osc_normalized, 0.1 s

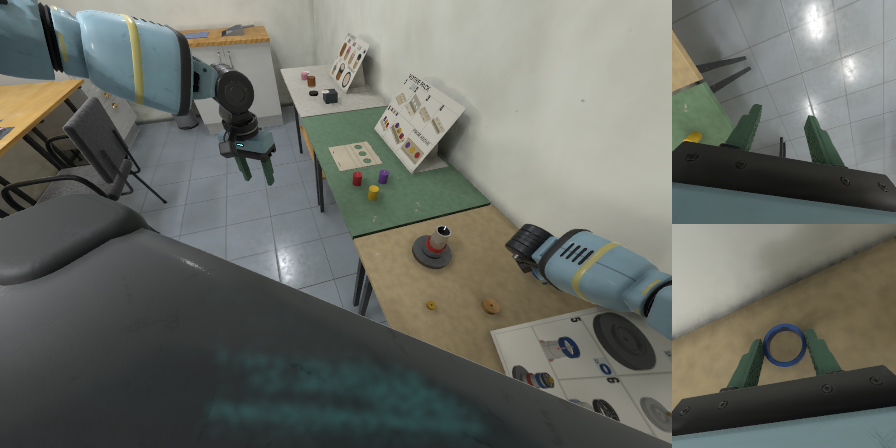R 607 -401 52, 31 -63 -71, -90 -43 0, 52. L 449 389 261, 0 0 -100, -10 99 0, 55. Camera 96 29 629, 59 24 -77, 38 -92 0

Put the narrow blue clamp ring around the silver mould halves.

[-0.006, 0.084, 0.145, 0.002, 0.001, 0.062, 0.20, 0.000, 0.000, 0.000, 0.000, 0.000, 0.000, 0.00]
